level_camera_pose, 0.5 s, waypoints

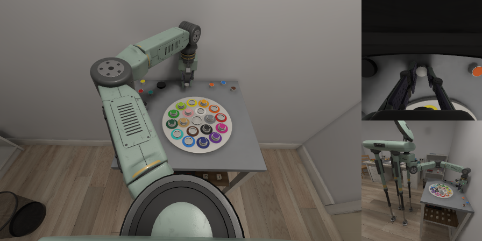R 32 497 621, 0 100 5, 100 0 -1, 24. Base. Head 1 53. Camera 1324, 0 80 60, 100 0 0
R508624405500600505600500499024 B500500500 E500500

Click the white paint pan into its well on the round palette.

R512615393500600505600500498000 E499500
